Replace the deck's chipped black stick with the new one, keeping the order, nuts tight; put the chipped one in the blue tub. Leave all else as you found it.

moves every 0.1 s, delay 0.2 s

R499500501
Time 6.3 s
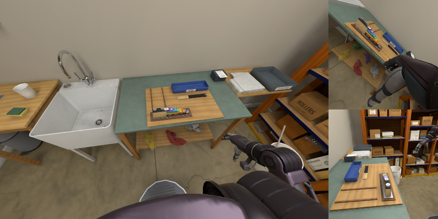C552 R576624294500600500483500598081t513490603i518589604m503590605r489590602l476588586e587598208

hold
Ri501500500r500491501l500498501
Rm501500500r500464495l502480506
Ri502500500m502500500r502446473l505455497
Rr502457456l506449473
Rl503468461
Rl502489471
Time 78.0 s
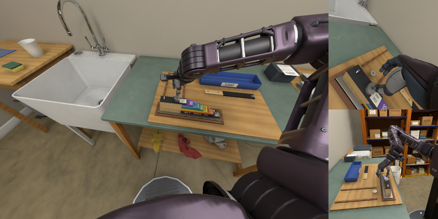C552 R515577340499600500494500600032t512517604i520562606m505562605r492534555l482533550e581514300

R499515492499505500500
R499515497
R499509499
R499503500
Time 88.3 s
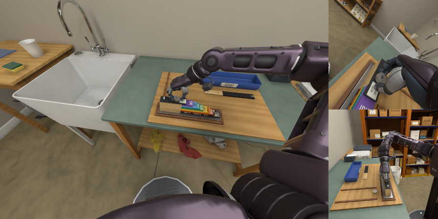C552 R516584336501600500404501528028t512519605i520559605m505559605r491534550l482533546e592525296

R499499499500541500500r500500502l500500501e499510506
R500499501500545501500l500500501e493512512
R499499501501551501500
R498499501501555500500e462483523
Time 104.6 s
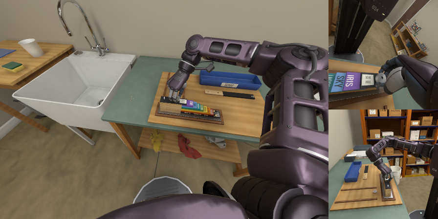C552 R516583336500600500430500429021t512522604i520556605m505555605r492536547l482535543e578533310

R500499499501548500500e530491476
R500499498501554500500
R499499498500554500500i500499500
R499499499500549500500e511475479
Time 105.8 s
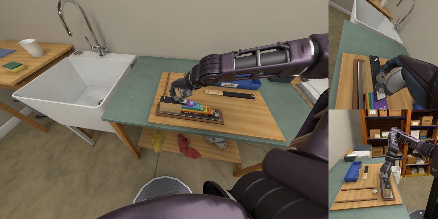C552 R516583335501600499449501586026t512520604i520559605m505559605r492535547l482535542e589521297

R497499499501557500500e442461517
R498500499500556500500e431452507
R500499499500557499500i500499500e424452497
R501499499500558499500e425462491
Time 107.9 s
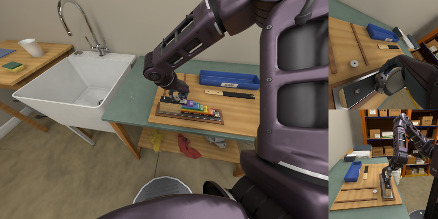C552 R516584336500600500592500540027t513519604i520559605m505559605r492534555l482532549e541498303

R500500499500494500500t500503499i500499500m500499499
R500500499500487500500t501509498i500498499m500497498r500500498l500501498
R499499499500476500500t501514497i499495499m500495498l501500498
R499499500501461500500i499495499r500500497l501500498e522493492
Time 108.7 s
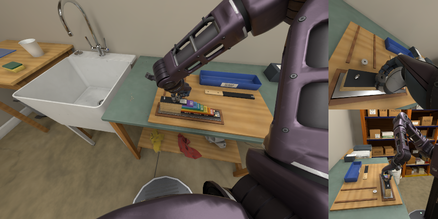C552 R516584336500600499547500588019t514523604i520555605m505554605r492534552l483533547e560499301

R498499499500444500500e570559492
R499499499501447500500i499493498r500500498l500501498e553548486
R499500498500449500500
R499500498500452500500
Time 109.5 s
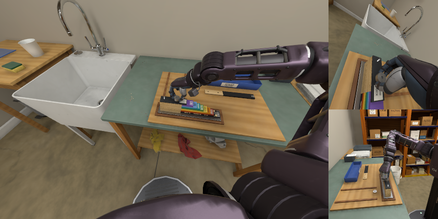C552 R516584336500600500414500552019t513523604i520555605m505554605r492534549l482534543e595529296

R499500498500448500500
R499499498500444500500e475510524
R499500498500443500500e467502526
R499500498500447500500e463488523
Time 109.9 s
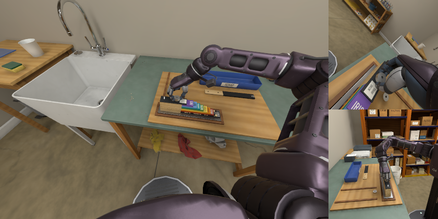C552 R516583336500600500400500492019t512523604i520555605m505554605r491535548l482535543e591536301

R500499498501466500500
R500499498501487500500e491493504
Rt501511497i499495499m500494498r500501499
Rt502510497i499496499
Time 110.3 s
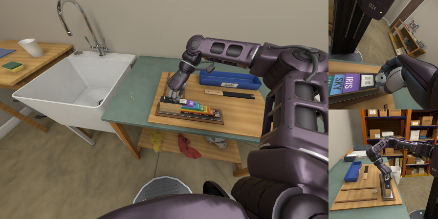C552 R516583335499600500430500428019t512523604i520554605m505553605r491535547l482535543e578534310

Rt502508498i500497499m500495498
R500500499500501499500t500503499i500499499m500498499r500500501
R500499499500504499500t500499500i500501500m500501500r500499501e501494498
R500499499500512500500t500497500i500503500m500503500e507492494
R500499499501522500500t500496500i500504500m500504500
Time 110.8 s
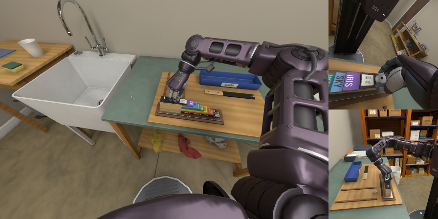C552 R516584335500600500430500428021t512522604i520555605m505554605r491536547l482535542e578533310

R500499499501537500500t500497500
R500499499500549500500m500503500l500500501
R500499499500554500500t501500500r500500502l501498502e528486473
R499499499500554500500r500498503l500498504
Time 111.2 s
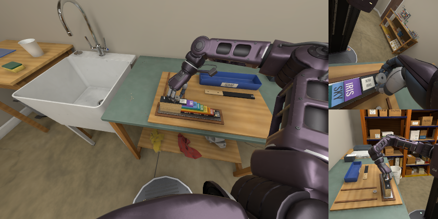C552 R516583336500600500411501454028t511518604i520558605m505558605r491535548l482535542e584531305

R498499499500547500500r500499505l500499503
R498499499500541501500l500500503e500471485
R499499498500537501500i500501500l500500502e496476490
R499499498500538500500r500500502e499492497
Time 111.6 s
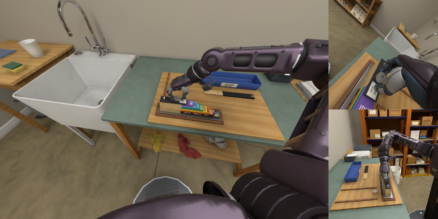C552 R516584336501600500404501528029t512518604i520559605m505560605r492534551l482533546e592524296

R499500499500539500500l500500501e500508505
R499500501500541501500r500500502l501500501e497515511
R499499501500546500500m501500500l501500501e486509517
R498499501501553500500e469492522
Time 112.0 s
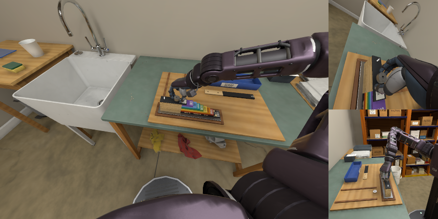C552 R516584335501600499439501579030t512518604i520560605m505560605r492534554l481533548e591521296

R497499500501556500500l500500501e451470521
R497499499500557500500e435453513
R499500499500558499500e425448504
R500500500500558499500e422454495
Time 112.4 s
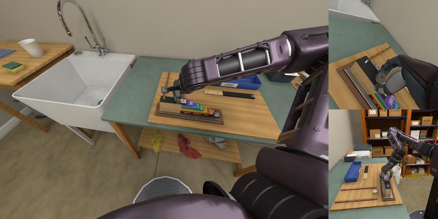C552 R515583335499600500511500599030t512518604i520560605m506560605r492534555l482533549e571510304

R501499500500558499500e428468492
R500499500500555500500e447488498
R499499500501536500500
R499500500500514500500
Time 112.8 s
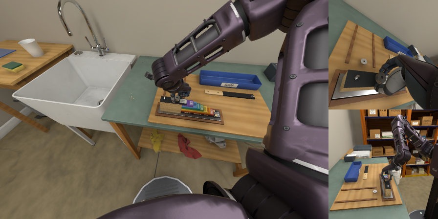C552 R516584335500600500575500566030t512518604i520560605m506560605r492534555l482533549e548498302

R500500499
hold
Rt500504500i500497500m500495500
hold
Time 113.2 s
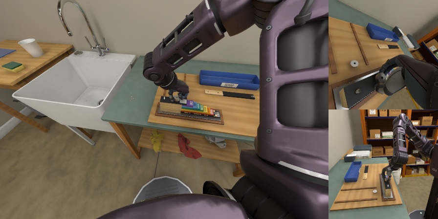C552 R516584336500600500592500539030t512518604i520560605m506560605r492534555l482533549e541498303

Rt500504500i500497500m500495500
R500499500500498500500t500501500i500497500
R500499500500496500500t500499500i500497501m499500500
R500500499500489499500t500501500i500501501m500499500
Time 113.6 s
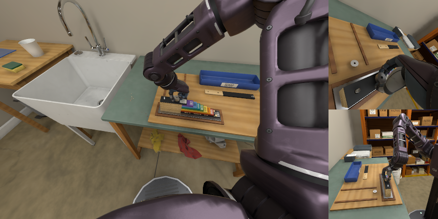C552 R516584336500600500592500539023t512521604i520557605m506556605r492534555l482533549e542498303

R499500499500480499500t501507499i499500500m500497499
R499500499500466500500t501510498i499499499m500495498r500500497l500500498
R500499499500452501500t501507499m500497499
R500499499500444500500t500508498i500497499m500495498l501500498e556511496
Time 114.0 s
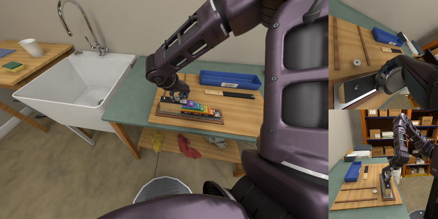C552 R516584336500600500584500554022t512521604i520556606m506555605r492534555l482533549e544497302

R499499499500444500500t499509498i500496499r500500498l501501498e573533501
R498500499500444501500t498510498i500495499m500494498r500500498e581551500
R498499499501443501500i500494499m500493498r500500498l500500498e576559493
R499499499501445500500t499511497m499492498r500500498l500500498e559553487
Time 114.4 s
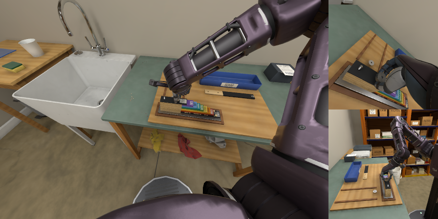C552 R516584336500600499514501599020t514523604i520556605m505555605r492534552l482534547e575509301

R499500499500448500500t500513496i499494498m499491497r500500498
R499500498500451500500r500501498l500501498
R499499499501454500500t500513496r500501498e514516493
R499499499501456500500e509523500
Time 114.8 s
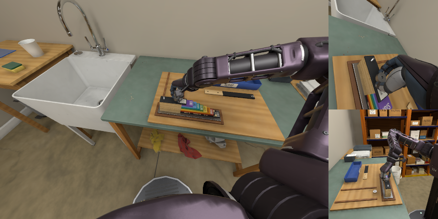C552 R515584336500600499439501579019t513524604i520555605m505554606r492534549l482534544e592524295

R499499499500455500500r500501499
R499499499500454500500
R499499498500451500500
R499499498500447500500
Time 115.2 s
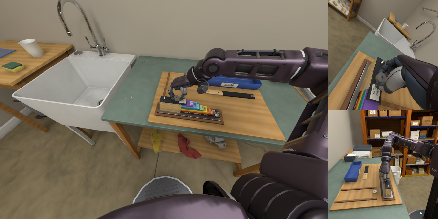C552 R515583336500600500406500534019t513524604i520556605m504554606r492535548l482535543e594531296

R499500498500444500500e470507526
R499500498500442500500e463497526
R499499498501457500500e469489518
R499499498500480500500
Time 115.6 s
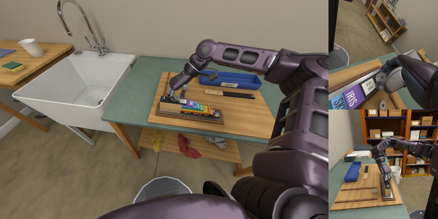C552 R516583336500600500408500460019t513524604i520555605m504554606r492535548l482535543e586536305

hold
R500499498t498513496i499496499m501493497r500501499
hold
R500499498501501500500t500507499i500498500m500496499
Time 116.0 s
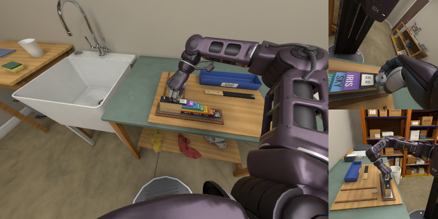C552 R515583335499600499431499428019t513523604i520555605m504553605r492535548l482535543e577534310

R500499498501502500500t501500500i501500500m499500500r500499501e502496498
R500499499500508500500t501498500i500502500m499502500e505494496
R500499499500517499500t501496500i500504500m500504500
R500499499500531499500
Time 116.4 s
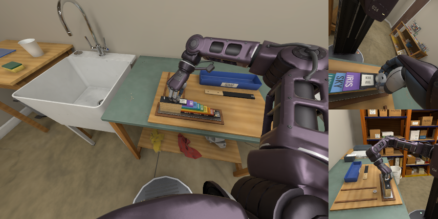C552 R515583335499600500430500429020t512522605i520555605m505554606r492536547l482535543e578533310

R500499499501545500500t501498500e529492477
R500499499501553500500m500503500r500500502l500500501
R499499498500555500500r500499504l501498503
R498499499500551501500r500500503l500498504e514477478
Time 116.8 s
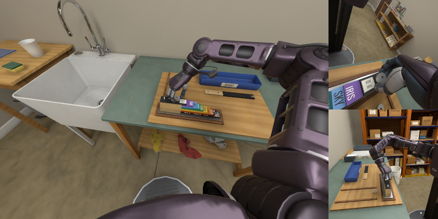C552 R516584336501600500406501465028t513519604i520559605m505558606r492535548l482535543e586531304

R498499499500544501500r500500503
R499499499500539501500i500501500m501500499r500500503l500500503e498474488
R499499498500537500500t499500500r500500502e498487494
R499499499500538500500r500500502e500502501
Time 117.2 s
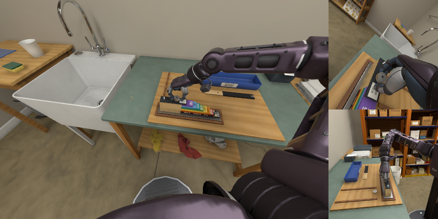C552 R516584336501600500407501537029t513518604i520559605m505561606r492535552l482533547e591521295

R499499500500539500500l500500501e499512508
R499499501500544501500e492513515
R498499501501551500500r500499501l500500501
R498500500501555500500e458479522
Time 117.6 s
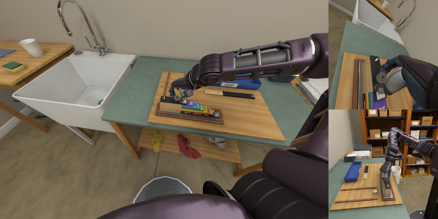C552 R516583335501600499440501580030t512518604i520560605m505561605r492535554l482533549e591520295

R497500500500556500500e442459516
R498500500500557500500e429449507
R500499500500558499500e423450497
R501499499500558499500e423460491
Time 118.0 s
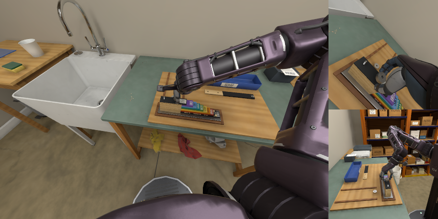C552 R515583335500600499513501599030t512518604i520560605m506560605r492534555l482533550e575513303

R500499500500558500500e437480495
R499499500501545500500
R499500500500522500500
hold
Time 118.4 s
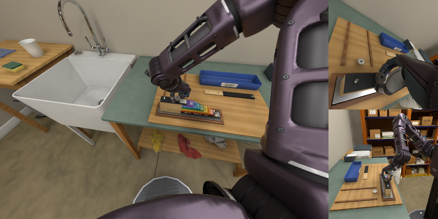C552 R516583336500600500583500556030t512518604i520560605m506560605r492534555l482533550e545497302

hold
hold
Rt500505500i500496500m500496500
R500499499
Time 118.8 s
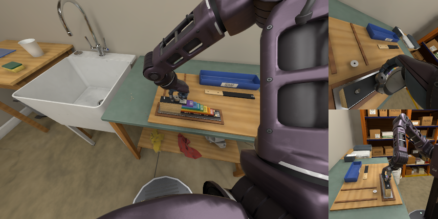C552 R516583336500600500592500539030t512518604i520560605m506560605r492534555l482533550e541498303

R500499499500498500500t500505500i500496500m500496500
R500500500500496500500t500499500i500496500m500496500
R500500500500489499500t501505499i499500500m500499500
R500500499500479499500t501511497i499498499m500498499r500500498l501500498
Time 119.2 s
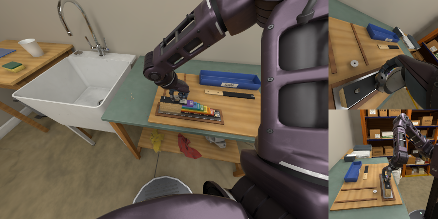C552 R516583336500600500591500540023t512521605i520556605m505557605r492534555l482533550e542498303

R500499499500464500500t501517495i499496498m500496498
R500499499500451501500t500515496r500500497
R500500499500444500500t500515496i500494499m499495498l500500498e558513497
R499499499500443500500r500500498e575535502
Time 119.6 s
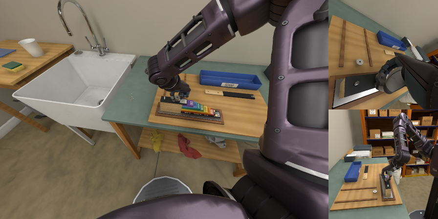C552 R516583336500600500575500567021t514523604i519556605m505555605r492534554l482533548e547497301

R499499500500443501500t499513496m500494498r500500498l500500498e582551499
R499499500501444501500i499493498r500500498l500500498e574558492
R499499499501445500500e559552486
R500500499500447500500r500500498l500501498
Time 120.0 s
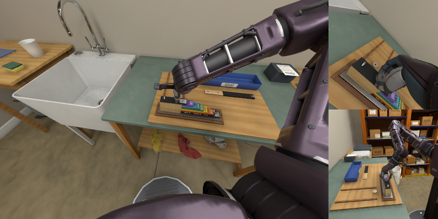C552 R515584335500600499501501600019t513524604i520556605m505556605r492534551l482533546e575509301

R499500499500451500500
R499499499500454501500e514518494
R499499499500456501500r499501499l500501499e509524501
R499499500500455501500
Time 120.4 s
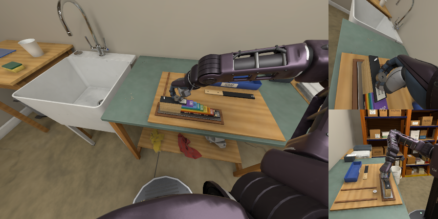C552 R516583336501600500431501573019t513524604i520556605m505556605r492533549l482534544e592524295

R499499499500454500500
R499499499501451500500
R499499499501446500500m500493497r500501499
R499499499500444500500e470509526
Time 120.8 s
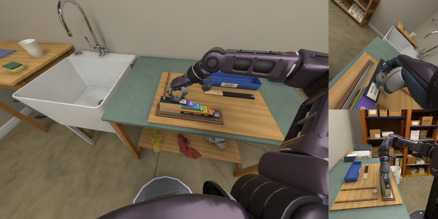C552 R516584336501600500400501507020t512524604i520556605m505556605r491534548l482535543e592535300

R498500499500444500500e462495526
R498498498500459500500e469486517
R499496498500482500500
R500496498
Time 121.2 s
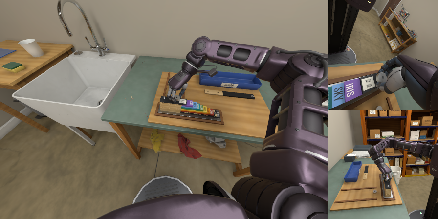C552 R516583336500600500420500440019t511524604i520555605m506556604r491535547l482535543e581536308

Rt503514496m499494498r500501499
hold
hold
R500490500e498485497
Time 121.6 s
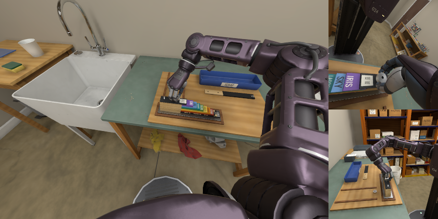C552 R516582335500600500431499428019t512524604i520555605m505556604r492536547l482535543e577533310

R503481501501501500500e498475494
R511484507501506500500e505483492
R520494513500512500500e511495492
R523499515500516499500e514502492
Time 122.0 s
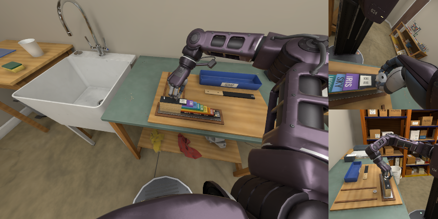C552 R516578336500600500430500428019t512524604i520555605m505555604r492536547l482535543e577527309

R520499513500517499500e515503491
R516499511500517500500e514502491
R514500510500517500500e513501491
R514500510500518500500
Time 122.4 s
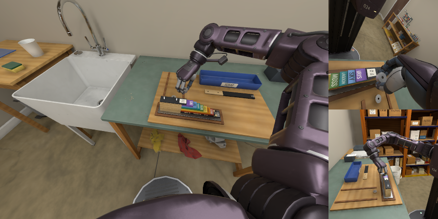C552 R525577342500600500417500444019t512524604i520555605m505555604r492536547l482535543e582527305

R515499510501517500500
R514499510501517500500
R514500509500517500500
R514502509500518500500
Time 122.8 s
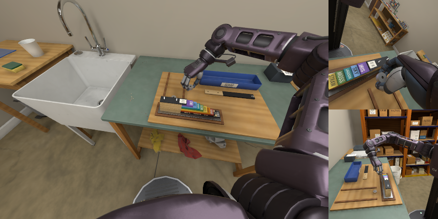C552 R532577347500600500405500468019t512524604i520555605m505555604r492536547l482535543e587528302

R513504509500517500500
R511509508500517499500
R509515506500517499500e511512493
R505521503501517500500e513517492
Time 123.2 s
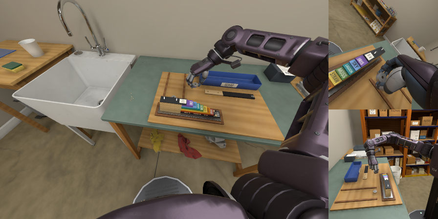C552 R538578351500600500400500493019t512524604i520555605m505555604r492536547l482535543e592529298

R502526501501516500500
R500532499500512500500
R499538499500506500500
R499535499
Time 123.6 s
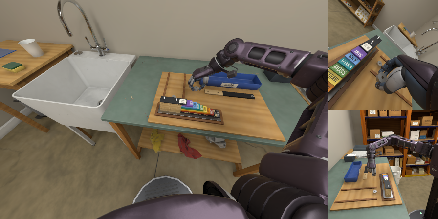C552 R541587353500600500402500518019t512524604i520555605m505555604r492536547l482535543e596534295

R499529499
R499518499
R499510499
R499504499
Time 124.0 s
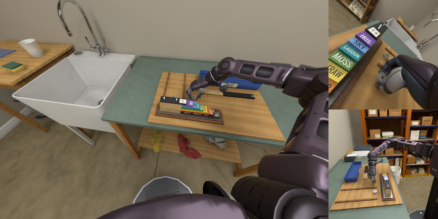C552 R541602353500600500403500523019t512524604i520555605m505555604r492536547l482535543e597540296

R499501499
R499499499500501500500
hold
hold
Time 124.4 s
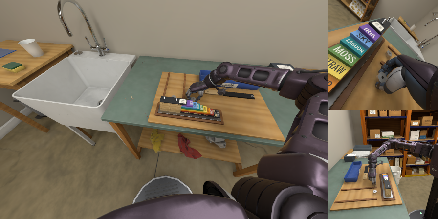C552 R541605353500600500403500523019t512524604i520555605m505555604r492536547l482535543e597542296

Rt501510498i499495499m500495499
Rt500503500i500498500m500498500
Rt500499500i500501500m500501500
R499497499t500497500i500503500m500503500e499497501
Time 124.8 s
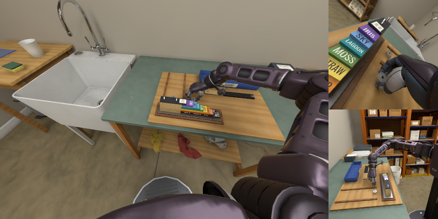C552 R541605353500600500403500524019t512524604i520555605m505556604r492536547l482535543e597542296

R498485499t500496500i500505500m500505500e500492499
R496472498500501500500t501488500i500512500m500512500r500499503l500499501e502486495
R493469495500506500500t501490500i500509500m500509500l500498504e504487493
R490474493500513500500i500506500r500498506l500499503e506490491
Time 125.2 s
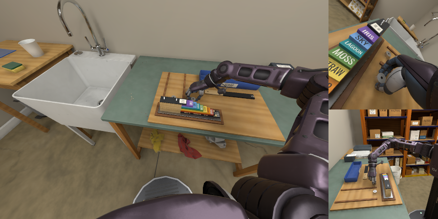C552 R540602353500600500403500524026t512520604i520558605m505559605r492536547l482535543e597540296

R489480494500517500500r500499503e506493491
R490483495500518500500t500499500l500500501e505494492
R491485495500519500500r500500502l500500501e505497493
R491486495500519500500i500501500r500499502
